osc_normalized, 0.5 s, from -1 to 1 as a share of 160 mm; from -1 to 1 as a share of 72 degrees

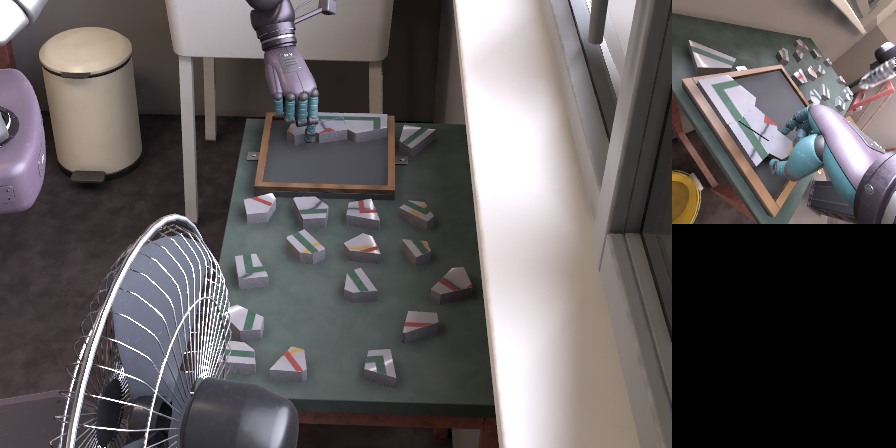R 573 203 35, -1 -2 -100, 17 -98 2, 29, tips 15 16 124, 15 77 126, 6 44 69, -10 41 62, -22 40 55. Base. Camera 235 -1382 1052, 20 77 -60, 97 -24 1

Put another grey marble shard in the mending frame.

[0.069, -0.141, 0.232, -0.001, -0.005, 0.127, 0.39, 0.000, 0.000, 0.000, 0.000, 0.000, 0.000, 0.000, -0.007, 0.016, 0.000, -0.001, 0.018, 0.000, 0.001, 0.021, 0.000, 0.000, 0.000]
